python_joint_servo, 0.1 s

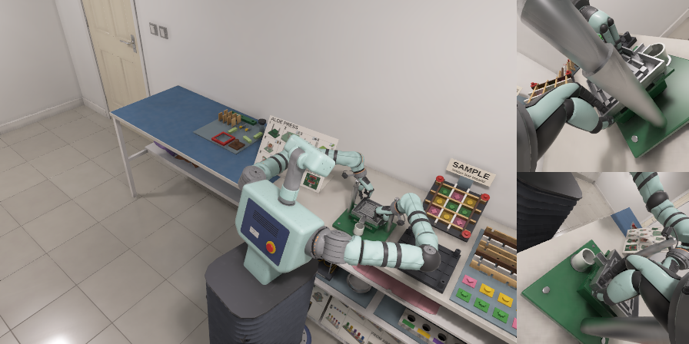R joints 81 73 -61 101 143 -78 -41, 509 -184 92, 7 2 -100, -18 98 1, 0, tips 14 31 104, 14 47 105, 5 38 53. L joints 95 34 -66 71 121 -72 -6, 593 -39 91, -3 0 -100, -19 98 1, 0, tips 13 -31 103, 14 -47 104, 5 -38 53. Torso joints 155. Base. Camera -671 -684 1240, 53 59 -61, 76 -65 3
right.servo_j([1.407, 1.272, -1.072, 1.757, 2.496, -1.359, -0.711])
right.gripper.move(0.000)
right.move_thumb(0.014, 0.031, 0.104)
right.move_index(0.014, 0.047, 0.105)
right.move_middle(0.005, 0.038, 0.053)
left.servo_j([1.661, 0.586, -1.149, 1.234, 2.113, -1.251, -0.111])
left.gripper.move(0.000)
left.move_thumb(0.013, -0.031, 0.103)
left.move_index(0.014, -0.047, 0.104)
left.move_middle(0.005, -0.038, 0.053)
torso.move(0.155)
base.move(0.000, 0.000, 0.000)

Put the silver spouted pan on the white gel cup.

right.servo_j([1.423, 1.279, -1.068, 1.763, 2.510, -1.372, -0.695])
right.gripper.move(0.001)
right.move_thumb(0.014, 0.031, 0.103)
right.move_index(0.014, 0.049, 0.106)
right.move_middle(0.005, 0.037, 0.053)
left.servo_j([1.675, 0.593, -1.145, 1.237, 2.126, -1.266, -0.100])
left.move_thumb(0.014, -0.031, 0.103)
left.move_index(0.014, -0.048, 0.105)
left.move_middle(0.005, -0.038, 0.052)
